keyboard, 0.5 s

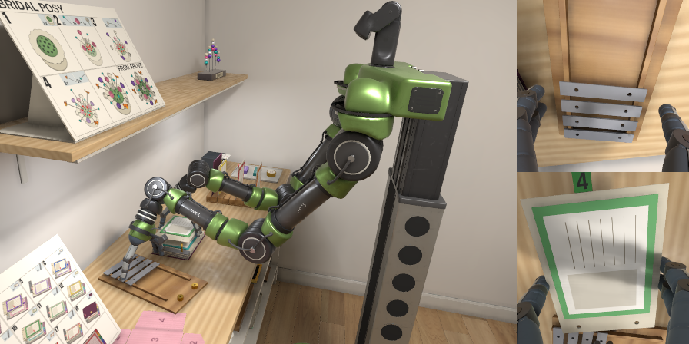R -240 696 1195, 1 100 0, 98 -1 -21, 126, tips 0 -74 145, 12 71 146, -12 71 147. L -317 703 988, -6 100 3, -45 0 -89, 126, tips 0 79 143, 12 -77 144, -12 -77 144. Base. Camera 760, 2 36 93, 100 -6 0

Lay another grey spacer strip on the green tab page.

R> f4 s3 x13
